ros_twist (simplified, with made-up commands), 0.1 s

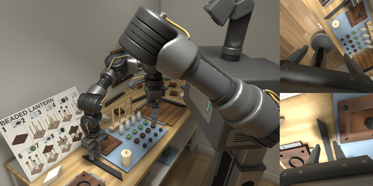R 561 -91 58, 0 0 -100, -64 -77 0, 39. L 316 -18 333, 0 0 -100, 0 -100 0, 110. Base. Camera 457 646 779, -12 -87 -47, -99 12 3

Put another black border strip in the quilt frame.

right_twist: {linear: {x: 0.000, y: 0.000, z: 0.000}, angular: {x: 0.00, y: 0.00, z: 0.00}}
right_gripper: {position: 0.039}
left_twist: {linear: {x: 0.000, y: 0.000, z: 0.000}, angular: {x: 0.00, y: 0.00, z: 0.00}}
left_gripper: {position: 0.110}
cmd_vel: {linear: {x: 0.000, y: 0.000}, angular: {z: 0.00}}
